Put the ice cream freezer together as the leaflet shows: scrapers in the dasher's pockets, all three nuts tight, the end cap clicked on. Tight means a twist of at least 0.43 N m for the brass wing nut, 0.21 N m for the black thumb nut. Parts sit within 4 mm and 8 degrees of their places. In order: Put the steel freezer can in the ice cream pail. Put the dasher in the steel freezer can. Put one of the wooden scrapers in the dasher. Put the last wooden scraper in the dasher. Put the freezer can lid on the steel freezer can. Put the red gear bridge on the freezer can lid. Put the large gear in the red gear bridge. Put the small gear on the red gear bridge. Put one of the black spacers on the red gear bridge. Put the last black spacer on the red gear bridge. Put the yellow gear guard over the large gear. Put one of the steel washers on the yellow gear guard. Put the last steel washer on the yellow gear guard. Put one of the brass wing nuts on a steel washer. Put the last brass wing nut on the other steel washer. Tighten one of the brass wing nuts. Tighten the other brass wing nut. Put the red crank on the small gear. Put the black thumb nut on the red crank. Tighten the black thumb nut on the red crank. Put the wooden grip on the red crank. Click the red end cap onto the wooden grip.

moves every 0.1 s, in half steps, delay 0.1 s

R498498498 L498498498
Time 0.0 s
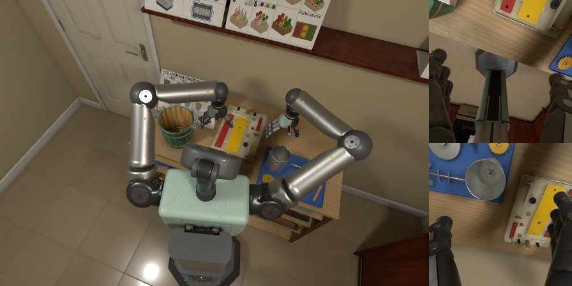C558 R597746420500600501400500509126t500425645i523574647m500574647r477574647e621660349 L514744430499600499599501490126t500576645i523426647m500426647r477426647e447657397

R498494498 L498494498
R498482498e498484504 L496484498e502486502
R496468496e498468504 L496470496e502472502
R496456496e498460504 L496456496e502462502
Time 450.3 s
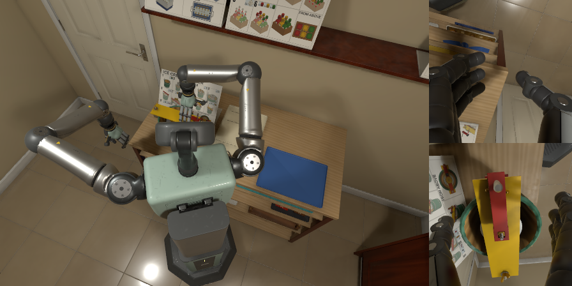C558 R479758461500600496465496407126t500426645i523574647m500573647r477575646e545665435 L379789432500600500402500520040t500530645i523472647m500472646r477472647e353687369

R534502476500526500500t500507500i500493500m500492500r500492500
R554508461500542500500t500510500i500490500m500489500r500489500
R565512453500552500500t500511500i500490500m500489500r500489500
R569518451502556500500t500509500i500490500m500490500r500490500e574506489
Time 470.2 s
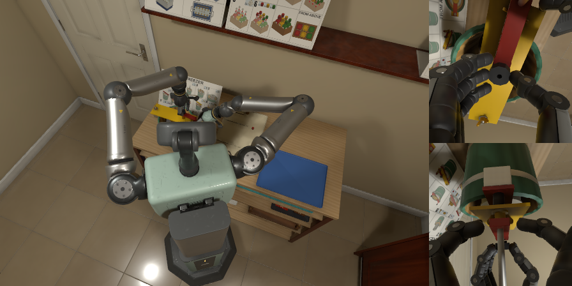C558 R488769458434571524466500406036t500472629i523600631m500525631r477600631e605694419 L468759464501600502470502405024t500519644i523483646m500478647r477483646e418668409

R502498508500490500500t500504500m500496500 L498498496502604500500t500493498m500508498
R502500504500490500500t500503500m500501500 L498498496502608500500i500502500m500509498r500502500e516476488
R500498502t500499499m500498499 L498498498500610500500
Rt500500499i500501499m500494498r500501499 L498498498500610502500m500510498
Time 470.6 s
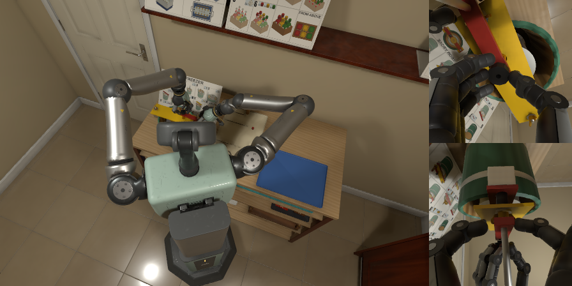C558 R489769459432571520472500404031t500476629i523600632m500524631r477600632e605695419 L468759464503600501410503457023t500519644i523485645m500478647r477485645e421662406

Rt500502497i500497502m500490496r500497502 L498498498502608502500
Rt500503498i500494505m500491496r500494505 L498498496500608500500e528478488
Rt500505498i500494505m500492497r500494505 L498498496500608500500t500495499m500508498e524486494
Rt500501501i500504497m500505503r500504497 L498498496502608500500t500496499i500499500m500507498r500499500e516500502
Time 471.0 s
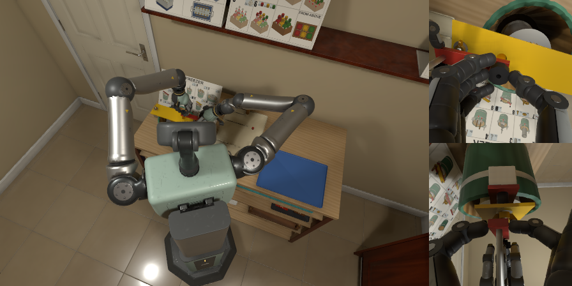C558 R489769459432571520472500404021t500477627i523593637m500516628r477593637e605694419 L468759464502600499407503537023t500519644i523485645m500478647r477485645e425658403

Rt500500502i500505496m500506504r500505496 L498498498502610500500t500497499e512506504
Rm500507503 L498498498500608502500t500497499i500498500m500506498r500498500e512508506
Ri500505496m500503501r500505496 L500498498500608502500t500498500e514508506
Ri500505496m500500499r500505496 L500498496502610500500m500507498e514504504
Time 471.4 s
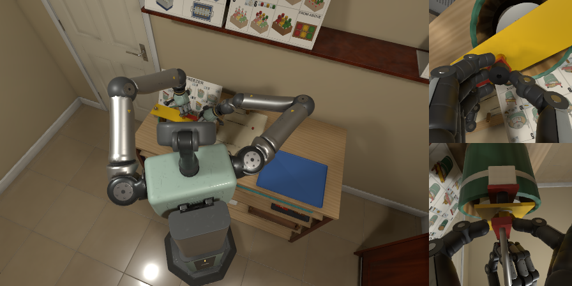C558 R489769459432571520472500404028t500477629i523598633m500523631r477598633e605694419 L468759465501600497465503594024t500520645i523484645m500479647r477484645e427659404

Ri500504496r500504496 L498498496502608500500t500495498i500501500m500507498r500501500e510504502
L498498496502610502500t500493498e510506504
Rm500499500 L498498496500610502500e508508506
Rm500498500 L500498496500608500500t500494498e508504504
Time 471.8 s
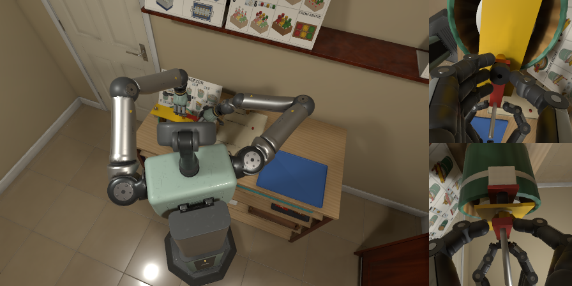C558 R489769459432571520472500404027t500477629i523602629m500522631r477602629e605695419 L468759464499600498546503589024t500520645i523485645m500479647r477485645e428659404

L498498496500608500500t500495498e506502502
L498498496502610500500t500496499i500499501m500505499r500499501e504502502
L498498496502608500500t500497499e502502502
L498498496502610502500e504500500
